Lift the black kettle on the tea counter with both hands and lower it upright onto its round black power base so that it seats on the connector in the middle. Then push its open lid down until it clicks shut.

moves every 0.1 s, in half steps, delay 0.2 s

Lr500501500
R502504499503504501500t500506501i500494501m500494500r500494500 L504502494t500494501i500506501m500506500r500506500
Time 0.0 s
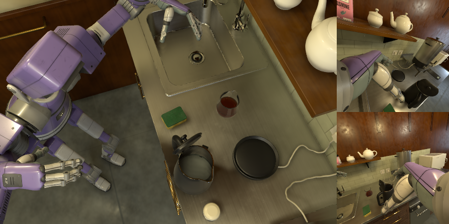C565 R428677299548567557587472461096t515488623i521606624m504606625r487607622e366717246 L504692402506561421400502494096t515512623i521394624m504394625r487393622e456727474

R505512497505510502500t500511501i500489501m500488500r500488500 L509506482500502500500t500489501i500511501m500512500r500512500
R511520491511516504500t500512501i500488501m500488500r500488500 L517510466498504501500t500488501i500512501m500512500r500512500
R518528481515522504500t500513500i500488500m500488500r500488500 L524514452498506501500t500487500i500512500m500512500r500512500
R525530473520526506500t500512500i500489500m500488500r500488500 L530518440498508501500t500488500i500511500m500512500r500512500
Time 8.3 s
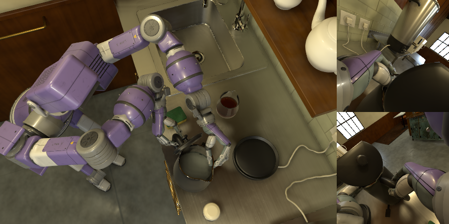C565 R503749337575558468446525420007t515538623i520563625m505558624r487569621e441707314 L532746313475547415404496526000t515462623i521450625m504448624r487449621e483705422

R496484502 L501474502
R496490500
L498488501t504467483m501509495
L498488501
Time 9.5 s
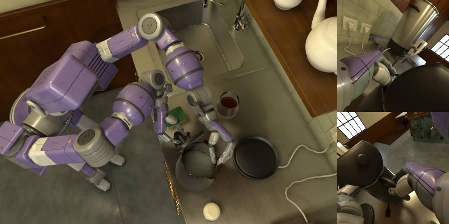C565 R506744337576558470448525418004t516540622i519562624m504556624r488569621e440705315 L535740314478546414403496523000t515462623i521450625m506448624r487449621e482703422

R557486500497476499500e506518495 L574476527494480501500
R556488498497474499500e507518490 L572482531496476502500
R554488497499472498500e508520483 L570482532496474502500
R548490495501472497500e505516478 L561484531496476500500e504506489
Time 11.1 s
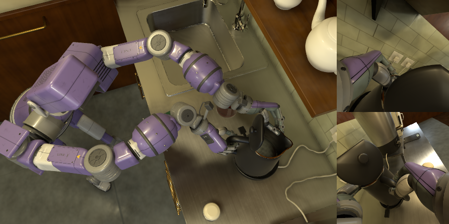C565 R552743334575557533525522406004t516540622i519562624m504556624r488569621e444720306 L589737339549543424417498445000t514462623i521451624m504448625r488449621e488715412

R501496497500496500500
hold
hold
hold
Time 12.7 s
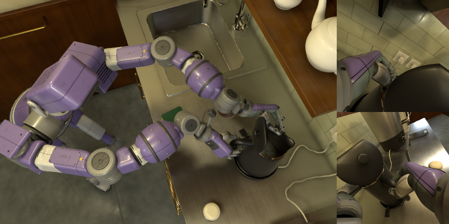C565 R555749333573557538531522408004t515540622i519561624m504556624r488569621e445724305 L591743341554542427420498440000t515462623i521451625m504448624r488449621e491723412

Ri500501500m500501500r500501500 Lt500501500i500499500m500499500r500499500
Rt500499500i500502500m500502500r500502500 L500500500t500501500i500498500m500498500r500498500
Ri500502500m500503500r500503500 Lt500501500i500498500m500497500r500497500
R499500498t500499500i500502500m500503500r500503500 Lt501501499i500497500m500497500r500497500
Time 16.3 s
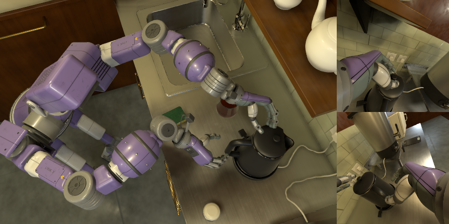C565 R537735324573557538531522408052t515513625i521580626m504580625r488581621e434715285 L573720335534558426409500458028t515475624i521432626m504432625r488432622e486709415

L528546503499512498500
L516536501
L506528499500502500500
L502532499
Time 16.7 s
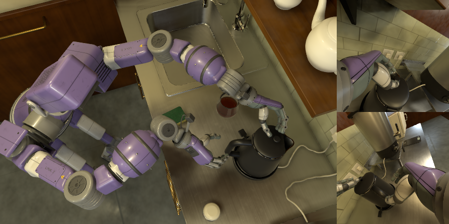C565 R537735324573557538531522408052t515513625i521580626m504580625r488581621e434715285 L582730335525557422405500470028t515475624i521432626m504432625r488432622e489717412

L502538499r499498501
R504502498 L504544498r498498501
L502544499
L504544498r496497502
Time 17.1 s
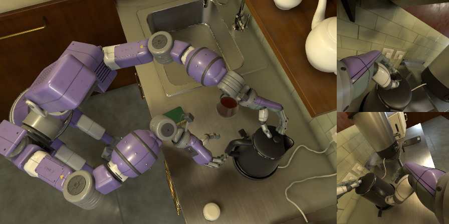C565 R537735324573556538531522408052t515513625i521580626m504580625r488581621e434715285 L583732335525556421404502471028t515475624i521432626m504432625r490433620e490719413

Lr495497502
hold
Lr494497503
Lr493497503
hold
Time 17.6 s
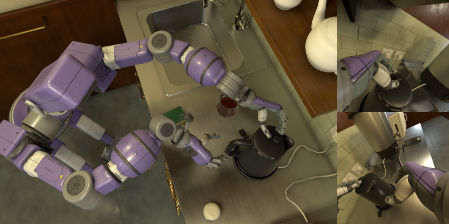C565 R536735324573556538531522408052t515513625i521580626m504580625r488581621e434715285 L582733335526556421404503471028t515475624i521432626m504431625r491432620e490719413

R511504499 L505544497
R513506499 Lr493496503
Lr494496503
Lr493496503
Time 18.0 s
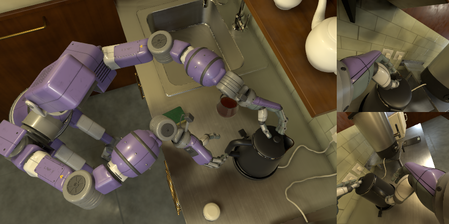C565 R537735324573556538531522408052t515513625i521580626m504580625r488581621e435715285 L582732335526556421404503471028t515475624i521432626m504431625r489432621e490719413

hold
Lr493496503
L506538499t500504500i500496500m500496500r492491503
L506516499t500510500i500490500m500491500r491488503
L498494505t500513500i500486500m500487500r490479501
L478474523r491478500
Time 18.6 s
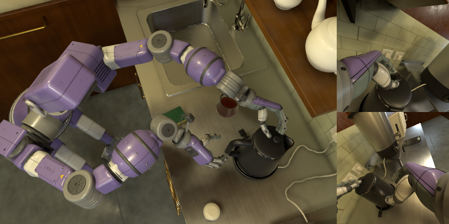C565 R537735324573556538531522408052t515513625i521580626m504580625r488581621e435715286 L582732335526556421404503471029t515475624i521431626m504431625r488431622e490719413

L457462544r495483499
L437462555r504499499e479484589
R498498501 L437476553r508506499
L453488541r507508499
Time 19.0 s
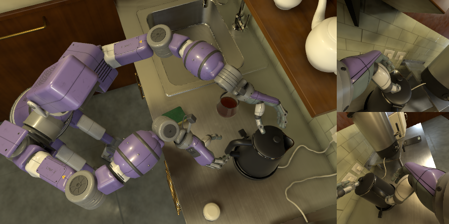C565 R538736324573557538531522408052t515513625i521580626m504580625r488581621e435715286 L578727340524558422404500471055t515488625i521418626m504418625r478409622e488715420

L472494526r504505500
L485498511r502502500
hold
hold
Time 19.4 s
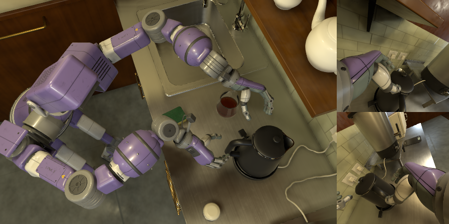C565 R538735324573557538531522408052t515513625i521580626m504580625r488581621e435715286 L567723349524557422404500470056t515489624i521417626m504418625r487417622e483714435

hold
hold
hold
hold
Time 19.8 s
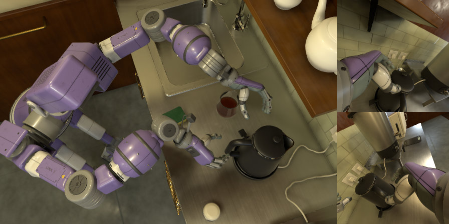C565 R538735324573557538531522408052t515513625i521580626m504580625r488581621e435715286 L567723349524557422404500471056t515489624i521417626m504418625r487417621e483714435

hold
hold
hold
hold
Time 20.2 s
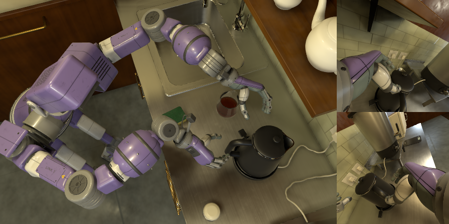C565 R538735324573557538531522408052t515513625i521580626m504580625r488581621e435715286 L567723349524557422404500471056t515489624i521417626m504418625r487417621e483714435

hold
hold
hold
hold
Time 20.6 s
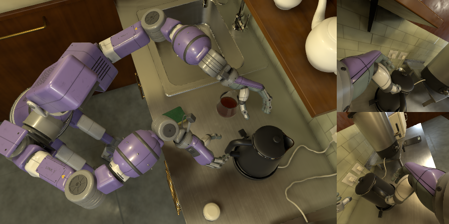C565 R538735324573557538531522408052t515513625i521580626m504580625r488581621e435715286 L567723349524557422404500471056t515489624i521417626m504418625r487417621e483714435

done
